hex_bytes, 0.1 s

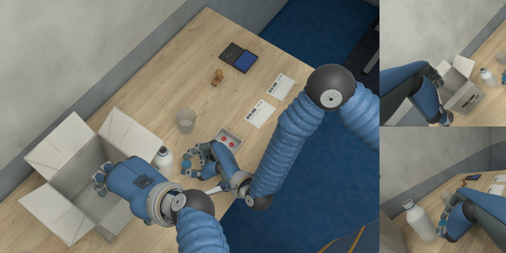R 43 1249 524, -76 64 10, 13 0 99, 13, tips 28 47 198, 29 102 200, 11 70 103, -18 67 91. L -108 945 294, -22 97 -7, 68 10 -73, 100, tips 27 -12 198, 37 -138 200, 7 -138 200, -22 -139 194. Camera 1329, 3 88 47, 100 -4 0

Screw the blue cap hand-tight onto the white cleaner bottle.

84D81D7C58B8801768FF18088207F38067DF7F380080080080080080089E8177DC85A76287559B800800800800800800800800800800800800
